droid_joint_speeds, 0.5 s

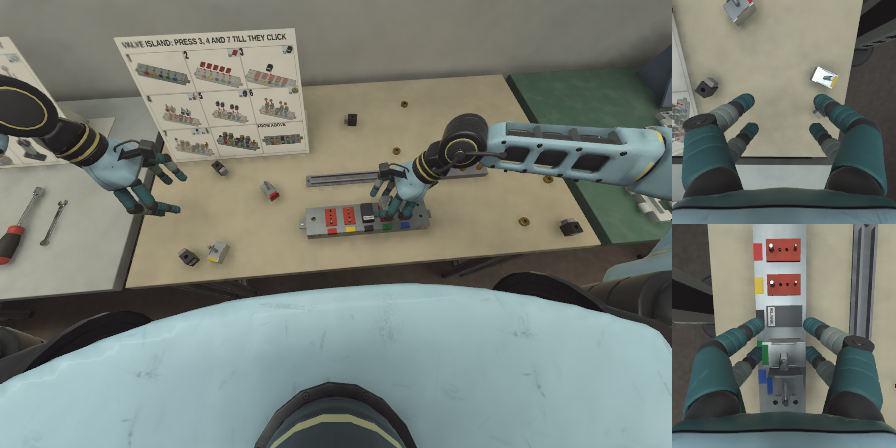R joints 88 69 -107 129 -89 54 -124, 361 -143 90, 1 43 -90, 100 -1 1, 39, tips 19 -28 131, 19 28 131, -19 30 131, -19 -31 131. L joints 69 87 -69 119 100 -83 32, 387 319 165, 0 -22 -98, -100 0 0, 61, tips 19 38 131, 19 -38 131, -19 -38 131, -19 39 131. Torso joints 715. Base. Camera 111 -6 571, 39 -4 -92, -9 -100 0

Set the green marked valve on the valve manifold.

[-0.01, 0.00, 0.00, -0.01, 0.01, -0.01, -0.01, 0.64, 0.000, 0.000, 0.000, 0.000, 0.000, 0.000, 0.000, -0.015, -0.005, 0.000, 0.014, -0.005, 0.00, 0.00, 0.00, 0.00, 0.00, 0.00, 0.00, 0.46, 0.000, 0.000, 0.000, 0.000, 0.000, 0.000, 0.000, 0.000, 0.000, 0.000, 0.000, 0.000, 0.000, 0.000, 0.000, 0.000]
